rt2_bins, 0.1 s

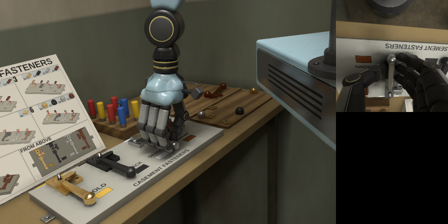R 375 402 46, -1 10 -100, -72 69 7, 20, tips 0 -25 175, 30 20 178, 0 19 179, -30 18 178. Base. Camera -372 403 401, 94 -1 -35, -6 -99 -11

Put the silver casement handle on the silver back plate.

0 132 126 136 128 128 124 192 128 127 128 128 129 128 128 130 128 128 130 128 128 128 128
